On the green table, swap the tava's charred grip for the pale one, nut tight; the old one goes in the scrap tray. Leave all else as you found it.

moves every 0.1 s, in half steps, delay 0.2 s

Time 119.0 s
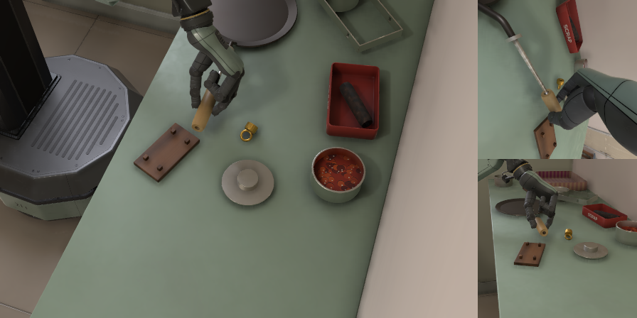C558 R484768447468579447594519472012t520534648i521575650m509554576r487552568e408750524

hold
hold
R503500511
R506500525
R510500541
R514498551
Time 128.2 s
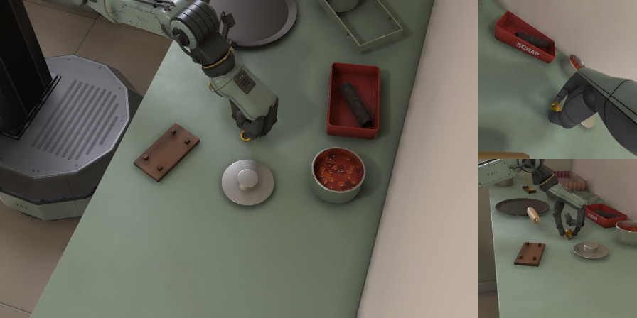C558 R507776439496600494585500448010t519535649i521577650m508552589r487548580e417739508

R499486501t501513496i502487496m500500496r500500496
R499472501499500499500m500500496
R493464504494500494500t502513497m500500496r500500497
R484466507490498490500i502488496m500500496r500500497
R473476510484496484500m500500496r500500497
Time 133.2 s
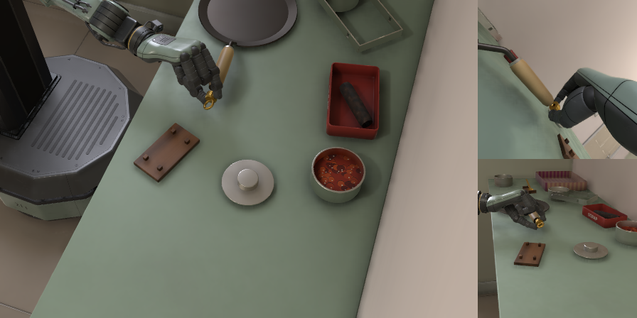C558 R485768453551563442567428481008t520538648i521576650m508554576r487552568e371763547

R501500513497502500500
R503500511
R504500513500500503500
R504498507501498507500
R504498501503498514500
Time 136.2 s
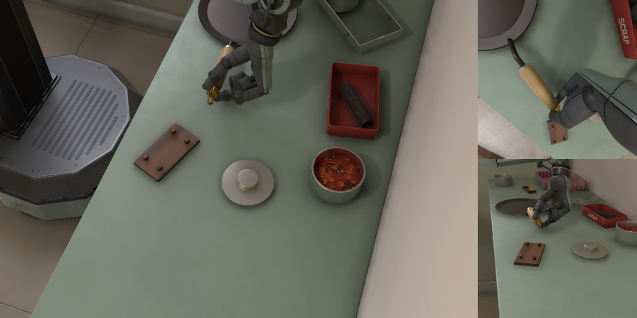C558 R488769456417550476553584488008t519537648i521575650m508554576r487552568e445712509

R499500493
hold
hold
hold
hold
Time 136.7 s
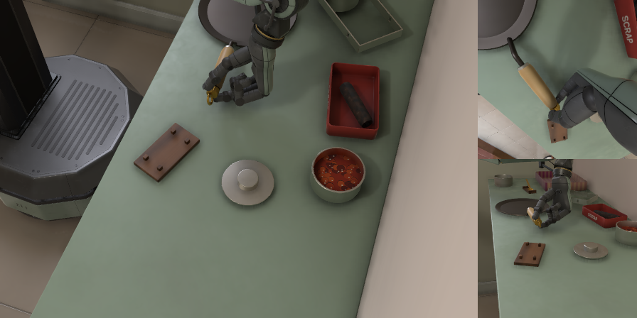C558 R488769456415548476551585488008t521537648i521575650m508554576r487552568e447709508

hold
hold
hold
hold
hold
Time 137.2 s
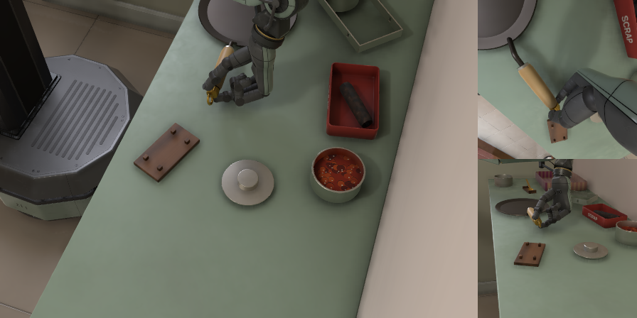C558 R488769456415548476551585489008t521537648i521575650m508554576r487552568e446709508

hold
hold
hold
hold
hold
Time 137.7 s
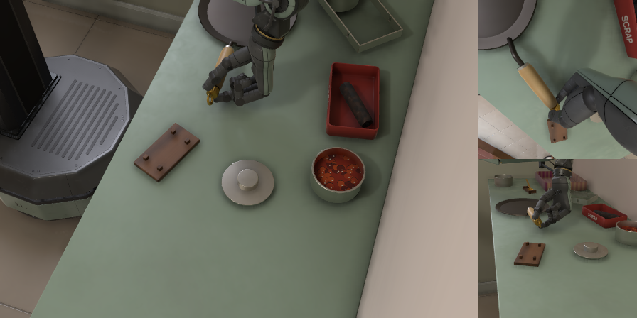C558 R488769456415548476551585488008t521537648i521575650m508554576r487552568e446709508

hold
hold
hold
Rt501512497i502487496
R499500493t500505499i501494499
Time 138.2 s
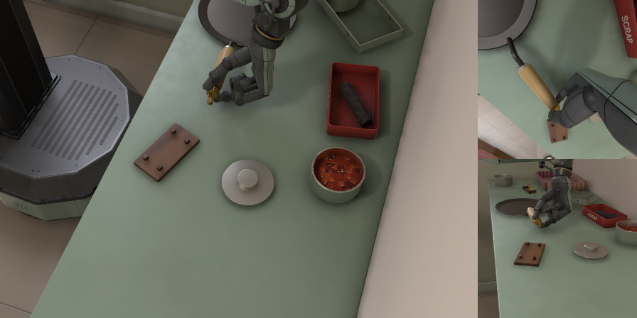C558 R488769456415548476551585488008t521537648i521575650m508554576r487552568e446709508

Rt500499500i500501500
R497500494499500499500
R497500497497500492500
R496500499496500482500t500499500i499500500
R494498500493502476500t500498500i500502500
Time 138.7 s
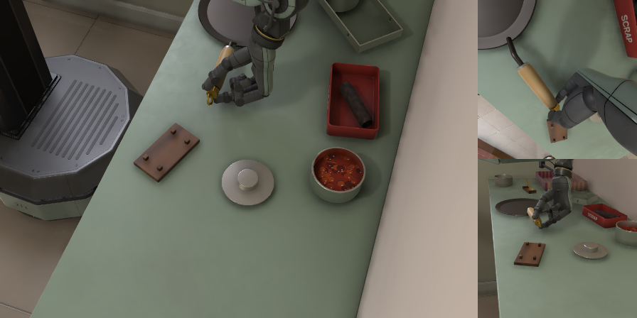C558 R488769455416548476552585488010t521536649i521577650m508554576r487552568e446710508

R494498503493502473500t499495500i499506500m500500502r500499502
R496498501493500473500t499494500i499506500m500497505r500498506
R496496501493500473500t499496500m500498509r500499506
R494496503493500470500i500501500m500500507r500499507
R492496503492500466500m500500505r500499506
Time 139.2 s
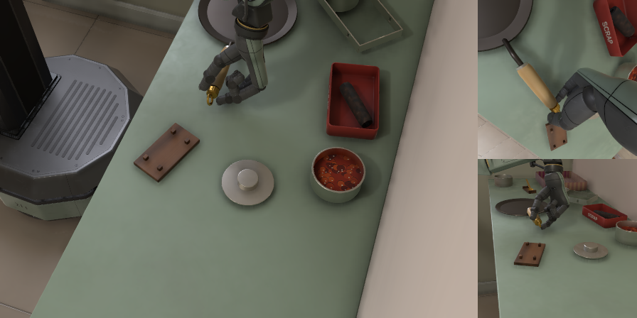C558 R488769455426562474567572484016t520532649i520581650m508553577r487551569e436726512

R492498503490502462500m500500503r500498505
R492498503489502455500m500500503
R490498501489500449500
R489498503487500445500m500501502
R487498501486502443500
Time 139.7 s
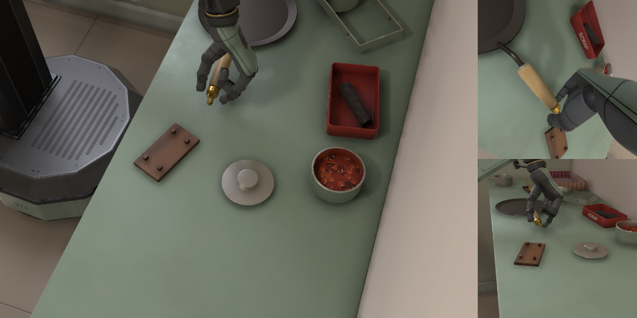C558 R487769456454582467589540478019t520529649i520583650m508551587r487548579e420742518

R487500501486500441500
R489502503486500443500
R489504503487500445500
R492504503487500448500
R490504501489500452500
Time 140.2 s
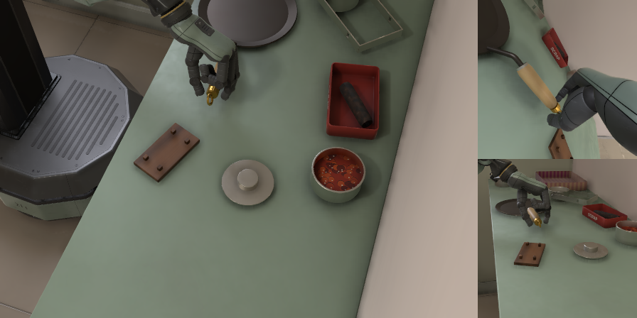C558 R486768456501589455596487475020t520529649i520583650m508552589r487548580e394757531

R493506501489500455500
R493508501489500455500
R493508501489500455500
R494508500492502463500
R496506499494502475500
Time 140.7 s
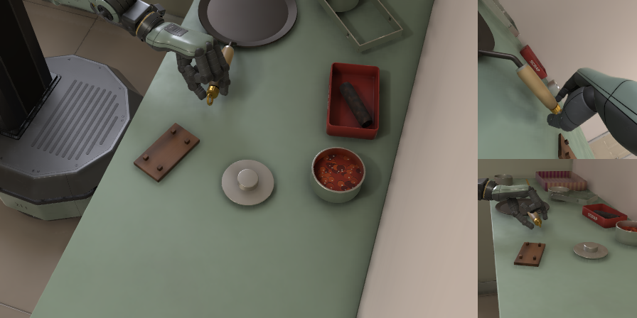C558 R486768456539575446580444480020t520529649i520583650m508552589r487548580e375762544

hold
hold
R500502500
hold
hold
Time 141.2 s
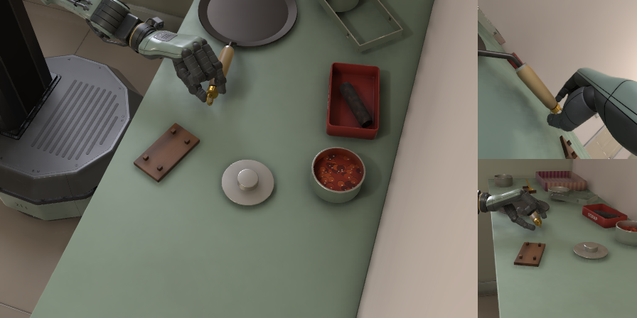C558 R485769456552563443567428482020t520529649i520583650m508552589r487548580e370763548

hold
Rt500503500i501495500
R500500500499498499500t500505500i501494500
Ri501494500
R500500500t499504500i500494500
Rt499504500i500494500
R501500501501500501500t500504500i500499500
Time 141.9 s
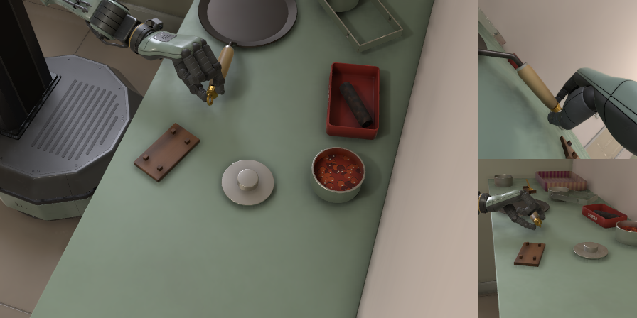C558 R485769456553563443567428483013t520533649i521578650m508552589r487548580e370763548

R503498500503500508500t500501500i500497499
R504498499504500516500t501506498i501490497m499500499r500500499
R506496500507500527500t501512496i502484495m500500496r500500496
R507496499508500540500t502516495i503482494
R507496499511500545500m500500496r500500496
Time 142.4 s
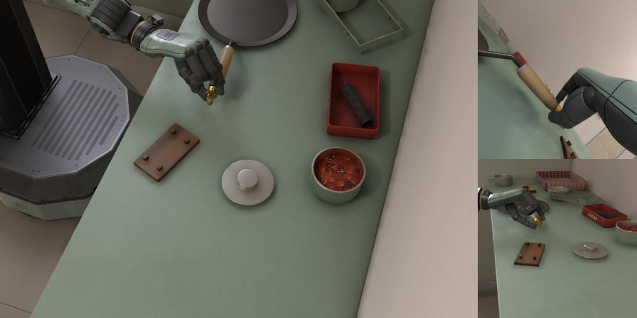C558 R486769456547568444573434481008t519536649i521574650m508552588r487548579e371763547

R507496499513500547500m500500496r500500497
R508496497511500548500t501515496i503484495m500500496r500500497
R508496497513500550500t501516496m500500496r500501497
R510498499514500551500m500500496r500501497
R510500499514500554500m500500496r500501497
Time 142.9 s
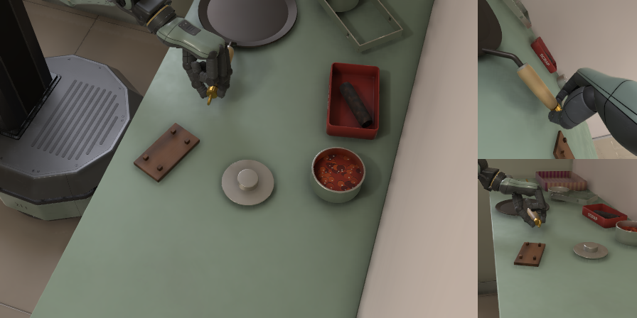C558 R487768456513587452593473476008t520536648i522573650m508553582r487548573e385760536

R510500499514500554500
R511502497514500554500m500501498r500501498
R511502497514500554500
R510504499513500552500
R510504499513500550500t501514496i502485495m500501499r500502499
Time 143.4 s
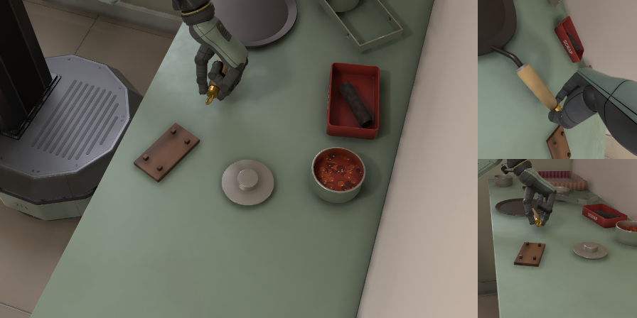C558 R487769456473589463595519475008t520536648i522573650m508553577r487550569e410749522

R507504499511500545500t500512497i501487496
R507504499510498541500t500507498i500492498
R507504499510500535500i501493498
R506502500508500531500
R504502499507500527500i501492498
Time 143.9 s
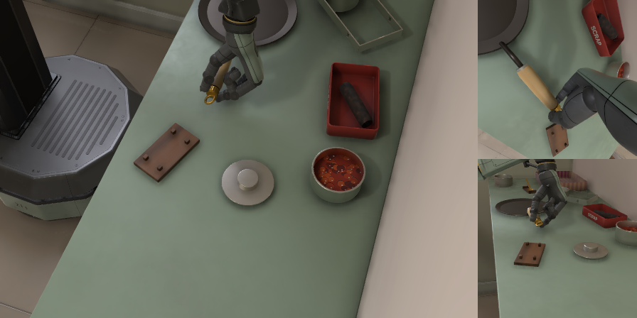C558 R488769456433569474574564481009t520536649i521573650m508554576r487552568e431732514

R504504499507500524500
R506502500506498523500
R503502500504498518500t501509498i502490497
R503502500503500514500t501510498i502488497
R500500500t500507499i501492498
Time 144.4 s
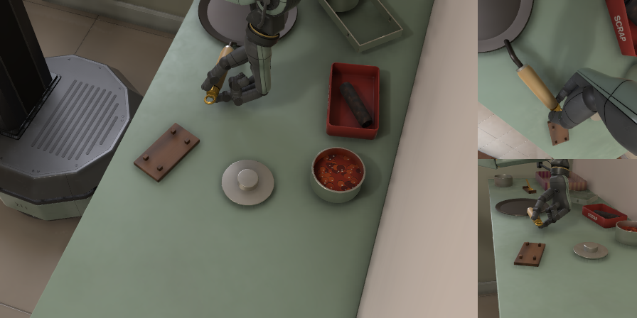C558 R488769456417552478555582486009t520536648i521574651m508554576r487552568e443715509

hold
Rt500506498
hold
hold
hold
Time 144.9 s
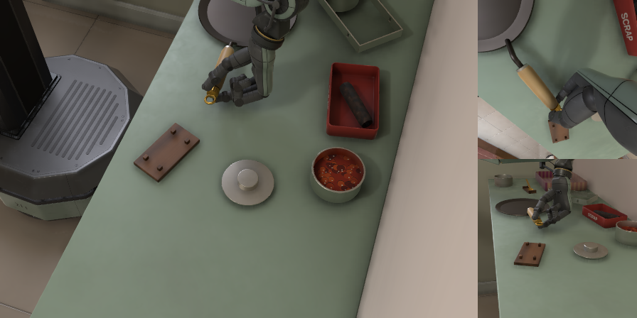C558 R488769456415548478551585486009t519536649i521574651m508554576r487552568e447709508

hold
hold
Rt501504499i501494498
Rt500501500i500499500
Rt500499500i500501500
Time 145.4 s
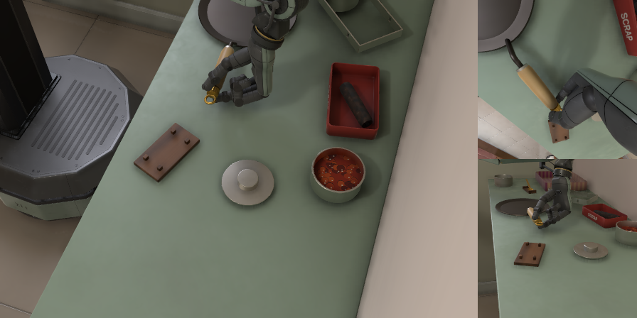C558 R488769456415548478552585486009t519536648i521574651m508554576r487552568e446709508

hold
R500498500499500493500t500499500i500501500
R499496501497500483500t500499500
R496496501494500477500t500496500i499503500
R494496500493500476500t500493500i499508499m500498504r500498504
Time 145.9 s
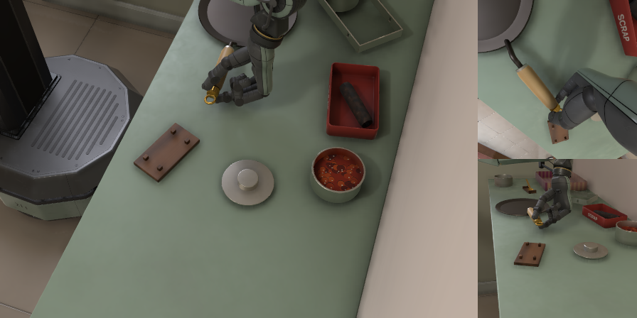C558 R488769456417551478555582486012t519534648i521576651m508554576r487552568e445711509

R494498500494500475500t500495500i499507499m500499504r500497507
R496498501494500475500t500498500m500499509r500497508
R496496501493500473500t500501500i500501500r500499506
R493496501492500466500m500500503r500499505
R493496501490500462500m500500503r500500503
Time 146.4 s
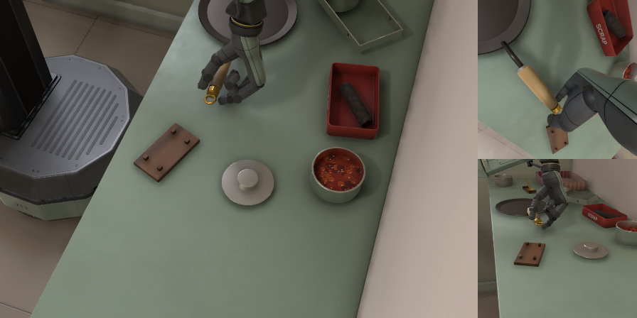C558 R488769456430567474572567482021t519528648i520584650m508553581r487549574e434728513

R492496500490500459500i500499500r500500502
R490498501489500452500
R489500503487500448500m499500503
R487498501486502443500
R489498503485500442500
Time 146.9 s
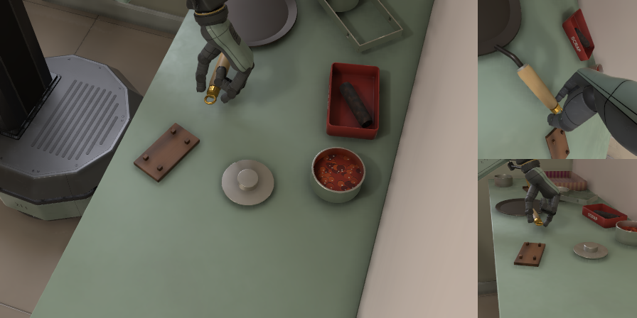C558 R488768456460586467591533477020t519529648i520583650m508552587r487549579e417744519

R489502503486500443500
R489504503487500448500
R490506501487500450500
R493506501487500450500
R493506501489500452500
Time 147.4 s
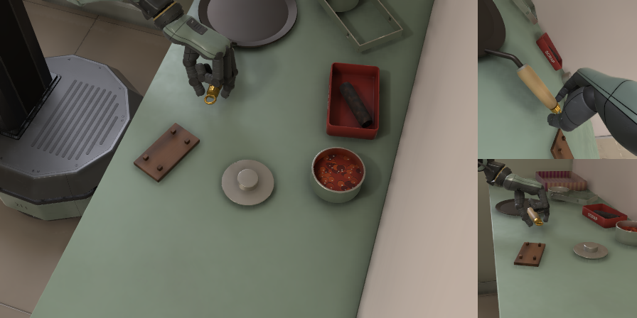C558 R486768456511588454594475476019t519529648i520583650m508552589r487549580e391758532

R493508501489500455500
R493510501489500455500
R494508500490500462500
R494508500493500470500
R496506499496500482500
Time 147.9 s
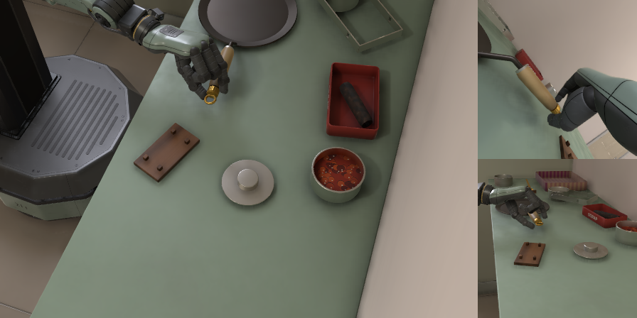C558 R486768457546570445575436481019t519529648i520583650m508552589r487549580e373763545

hold
R501502499
hold
hold
hold
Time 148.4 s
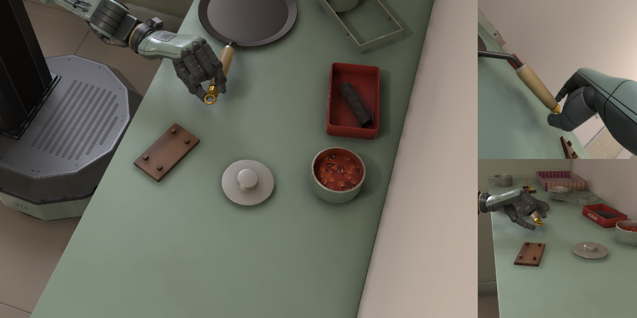C558 R486768456553563443567428483019t519529648i520583650m508552589r487549580e370763548

hold
hold
hold
hold
hold
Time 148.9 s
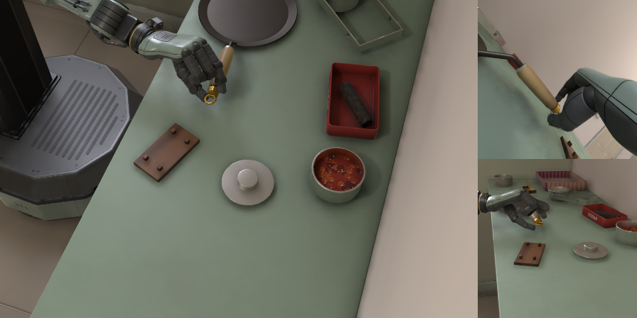C558 R486769456553563443567428483019t519529648i520583650m508552589r487549580e370763548

Rt500502500i500498500
Rt500504500i500495500
hold
Rt500504500i500495500
Rt500503500i500495500
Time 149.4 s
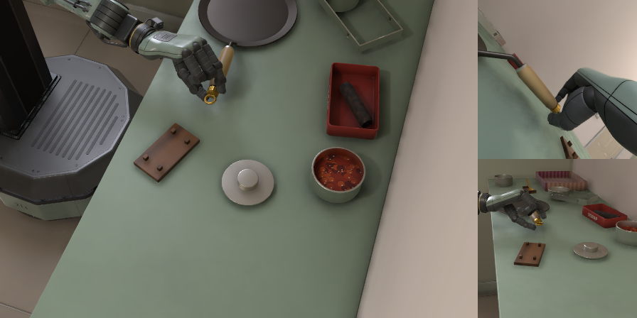C558 R486769456553563443567428483017t519531648i520582650m508552589r487549580e370763548

R500500500499500501500t500503500i501495500
R503500500500500508500t500499500i501494500
R504498501504500516500t500503500i500496499
R506496500508500528500t501509498i501490497m500500497r500500497
R507496499510500541500t501516496i502486495m500500496r500500496
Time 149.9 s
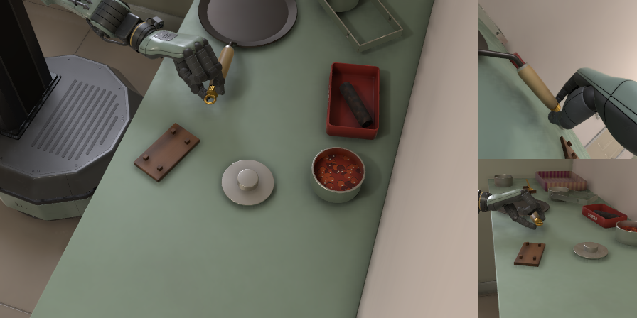C558 R486769456550565443570431483011t519534649i521575651m508552589r487549580e371763548

R507496499511500545500t502516495i503485495
R507496499511500545500t502517495i503484495m500500496r500500497
R508496497511500548500m500500496r500500497
R510496499513500550500m500500496r500500497
R510498499514500551500m500500496r500501497
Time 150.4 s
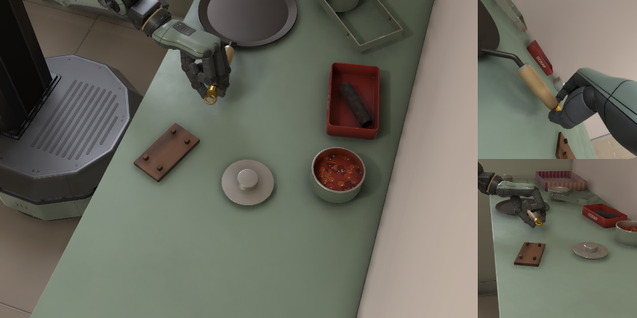C558 R486769456521584450590464477008t520536648i522573650m508553584r487549575e381761539

R510500499514500554500m500500496r500501497
R510500499514500554500
R511502497514500554500m500501497r500501497
R511502497514500554500
R510502499513500552500
